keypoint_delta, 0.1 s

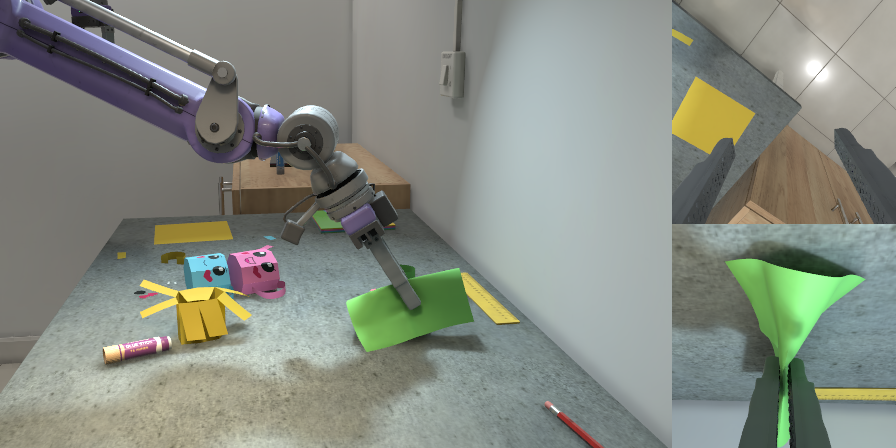R 93 300 796, 53 85 0, 0 0 100, 6. L -475 50 1357, 0 100 0, -80 0 60, 80. Camera 354, 0 25 97, 100 0 0

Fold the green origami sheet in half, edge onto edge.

R500494500500500505500500495
